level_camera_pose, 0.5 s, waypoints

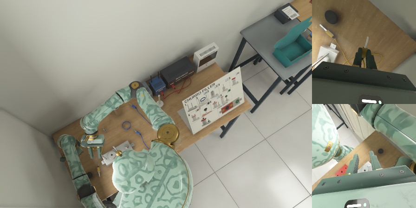R -392 1350 263, 1 75 -66, -100 0 -1, 32. L -551 1520 320, -3 100 -4, -77 0 63, 13. Base. Camera 1624, -5 92 38, 100 5 0
R402837316501575434400500499032 L362880330497600496423500563013 B500500500

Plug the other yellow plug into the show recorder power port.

R391862310514591461406500466032 L348862330500600499417500556000
